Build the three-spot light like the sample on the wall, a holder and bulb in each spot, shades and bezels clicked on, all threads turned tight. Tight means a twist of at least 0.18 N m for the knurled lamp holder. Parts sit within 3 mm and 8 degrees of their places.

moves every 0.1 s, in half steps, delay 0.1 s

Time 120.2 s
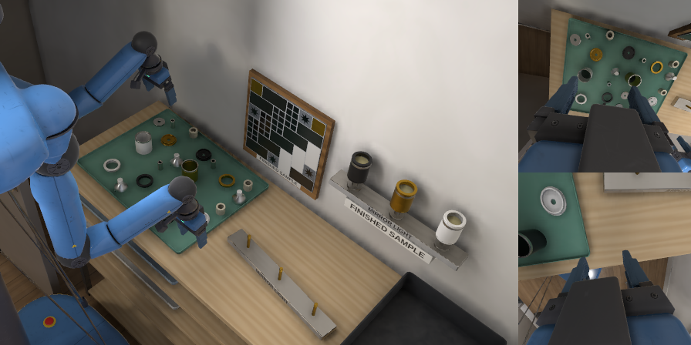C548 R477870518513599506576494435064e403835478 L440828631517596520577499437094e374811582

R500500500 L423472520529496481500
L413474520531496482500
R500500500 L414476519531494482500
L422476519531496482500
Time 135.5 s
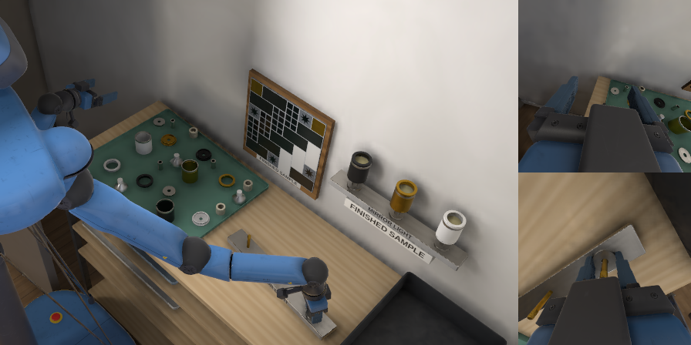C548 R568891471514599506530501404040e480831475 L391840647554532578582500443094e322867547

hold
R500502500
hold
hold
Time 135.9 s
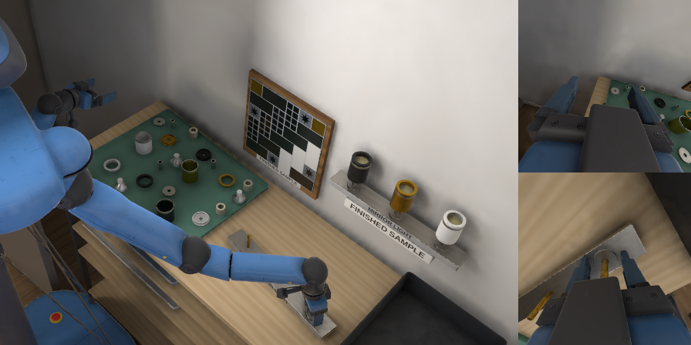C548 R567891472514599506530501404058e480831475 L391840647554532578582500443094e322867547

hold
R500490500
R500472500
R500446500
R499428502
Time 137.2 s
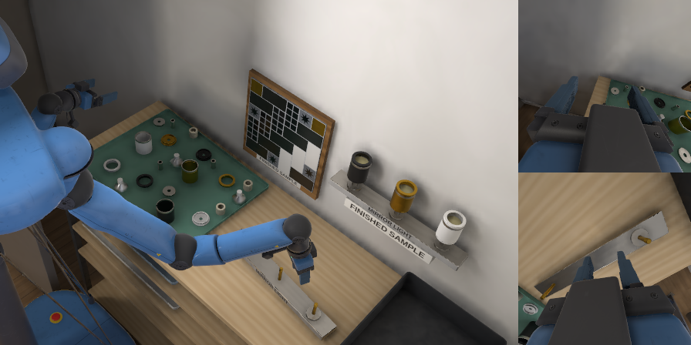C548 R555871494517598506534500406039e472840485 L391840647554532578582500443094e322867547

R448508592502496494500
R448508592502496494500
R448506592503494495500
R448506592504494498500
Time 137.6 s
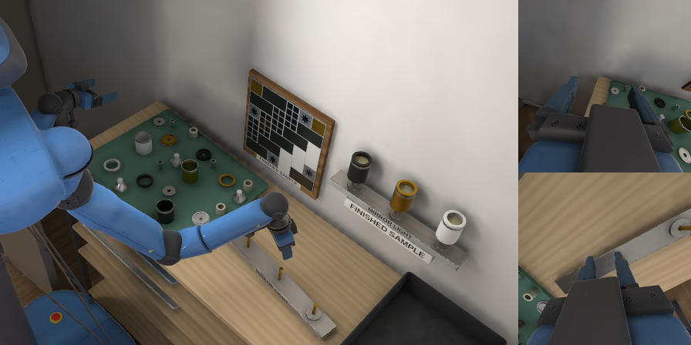C548 R544872515522597508537499407038e461848493 L391840647554532578582500443094e322867547

R448506592503496499500
R448506592502496501500
R448508592502494501500
R448506592502494501500
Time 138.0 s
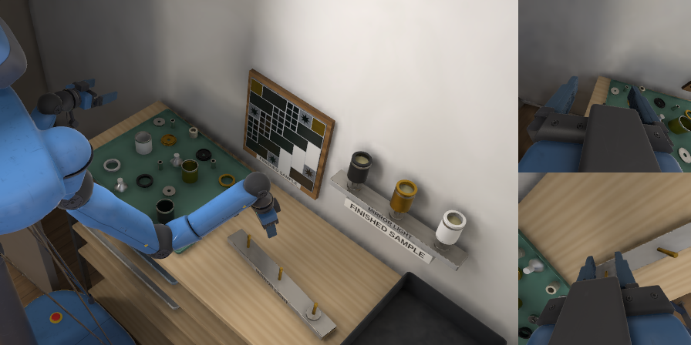C548 R532874535522597510541500409038e454852500 L391840647554532578582500443094e322867547

R446506591503496502500
R446506591503496502500
R446506591502494501500
R446506591501494503500
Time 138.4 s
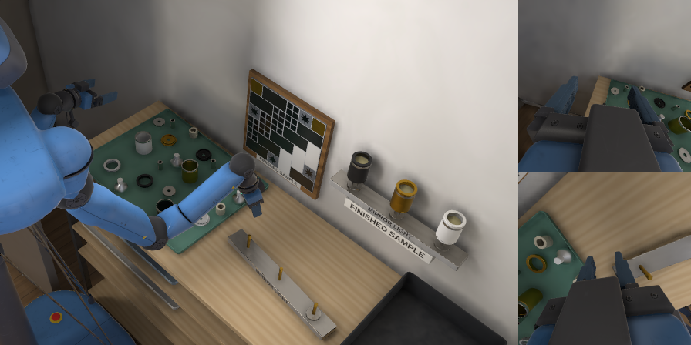C548 R521875556521597512544502410038e449853508 L391840647554532578582500443094e322867547

R446506591500496504500
R446506591498496506500
R446506591497494505500
R444506590497494505500
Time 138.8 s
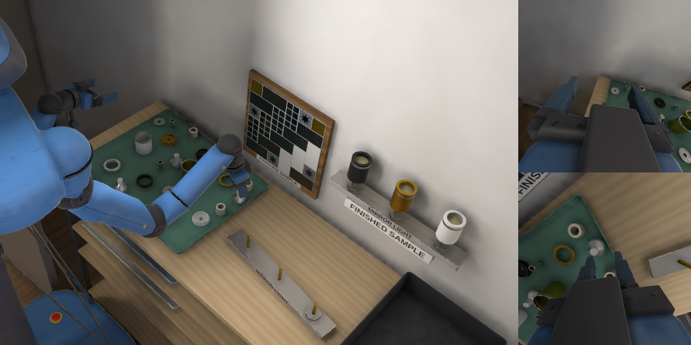C548 R509877576518598512547502412038e446851517 L391840647554532578582500443094e322867547

R444506590497496505500
R447506590497496505500
R447506590495494504500
R445504589496494502500
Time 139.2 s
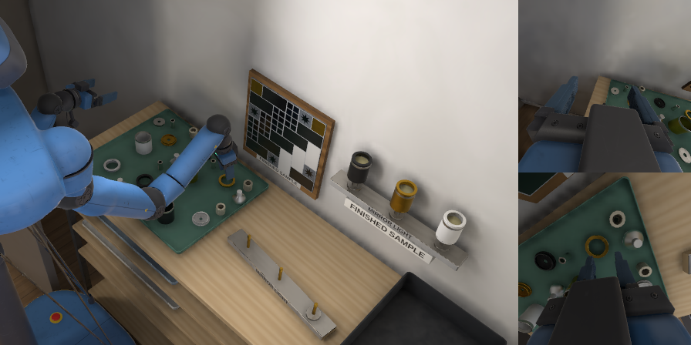C548 R497878596514599509550501413038e444845529 L391840647554532578582500443094e322867547

R449504584499496502500
R458504573502496501500
R471502553
R482500531500498500500
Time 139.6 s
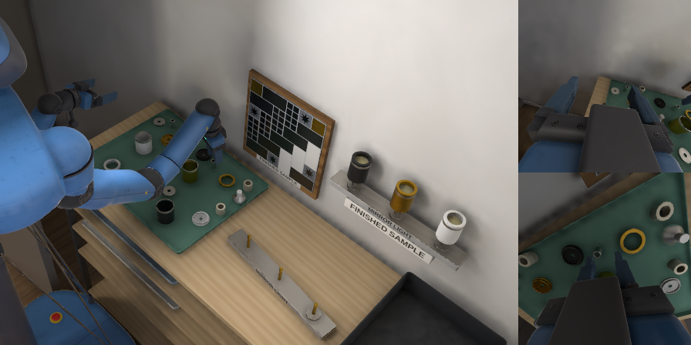C548 R487879614513599508553500415038e441838540 L391840648554532578582500443094e322867547

R491500513
R498500503
hold
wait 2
R501514498
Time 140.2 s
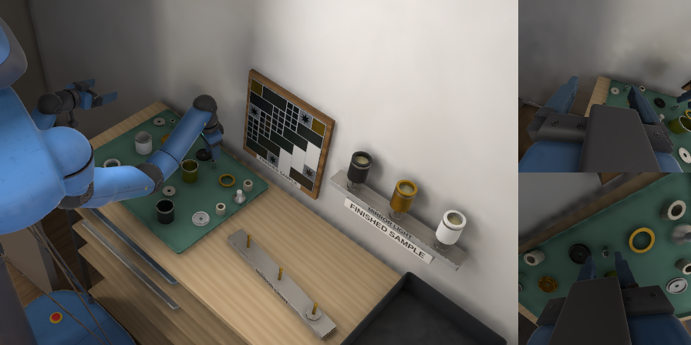C548 R486880617513599508554500416038e440835543 L391840647554532578582500443094e322867547

R502530497
R500544496
R499548497
R499538497
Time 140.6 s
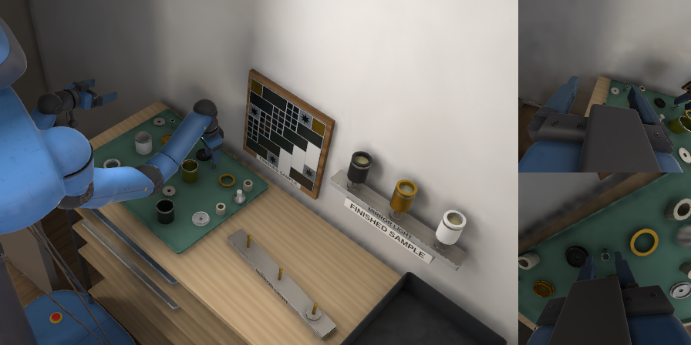C548 R486885616513599508554500416038e440836542 L391840647554532578582500443094e322867547

R500524500
hold
R500502500
hold
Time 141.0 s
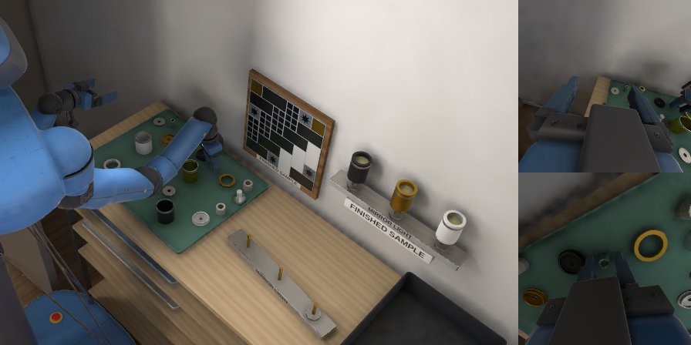C548 R486892616513599508554500416038e440837541 L391840647554532578582500443094e322867547

hold
R500498500502500501469
hold
hold
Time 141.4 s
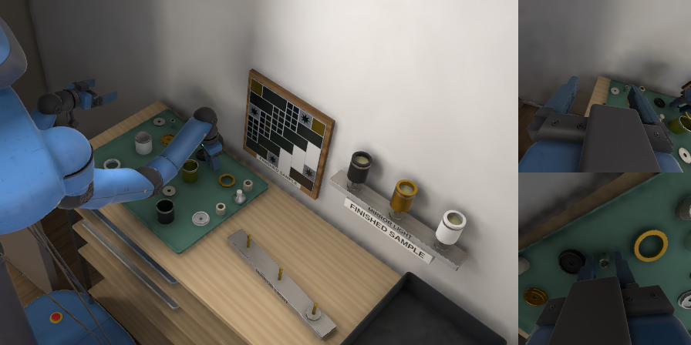C548 R486891616512599508554501416038e440837541 L391840647554532578582500443094e322867547

hold
hold
hold
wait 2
R501486498
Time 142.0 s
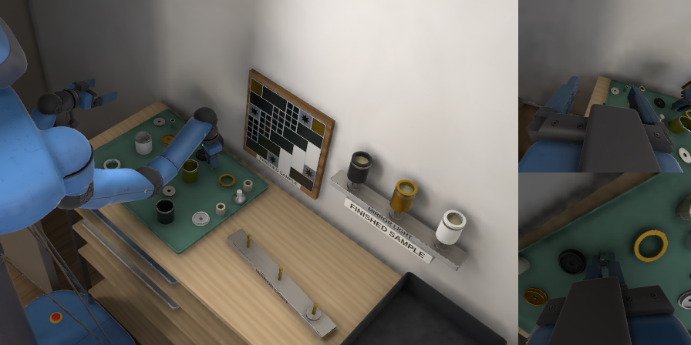C548 R486891616512599508554501416017e440837541 L391840647554532578582500443094e322867547

R504470493500502500500
R512458477
R524454456500504500500
R539460432500504500500
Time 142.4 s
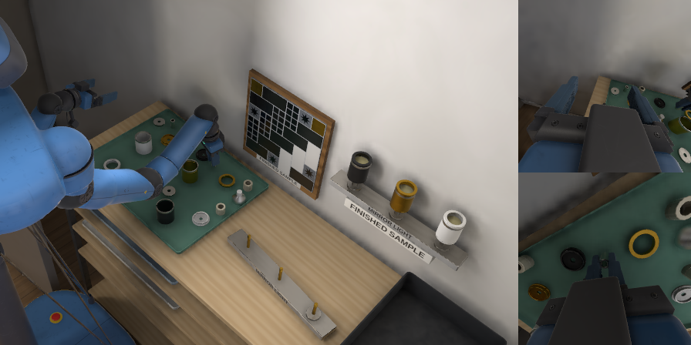C548 R487886614512599508553501415017e440838540 L391840648554532578582500443094e322867547

R551470414500504500500
R554482404501504498500
R557488404502506497500
R556488405503506495500
